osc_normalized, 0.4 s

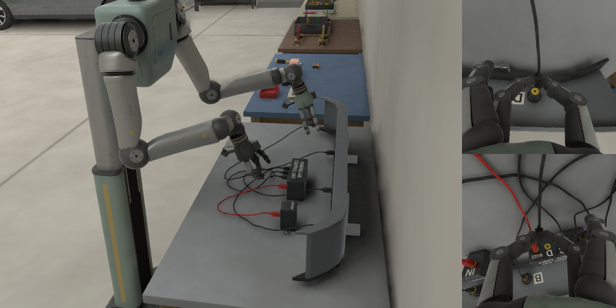R 465 -50 79, 38 13 -92, 5 99 16, 6, tips 0 -12 143, 23 78 145, 0 13 145, -23 79 145. L 630 377 120, 37 3 -93, -5 100 1, 6, tips 0 11 144, 23 -77 145, 0 -13 146, -23 -87 141. Base. Camera 754 -1608 896, -22 88 -42, 97 22 -4

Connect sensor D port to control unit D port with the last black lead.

[0.331, 0.104, -0.129, -0.004, -0.026, 0.120, 1.00, 0.000, 0.000, 0.000, 0.000, 0.000, 0.000, 0.000, 0.000, 0.000, 0.000, 0.000, 0.000, 0.272, 0.020, -0.118, -0.008, -0.006, -0.091, 1.00, 0.000, 0.000, 0.000, 0.000, 0.000, 0.000, 0.000, 0.007, -0.006, 0.000, 0.000, 0.000, 0.000, 0.000, 0.000]
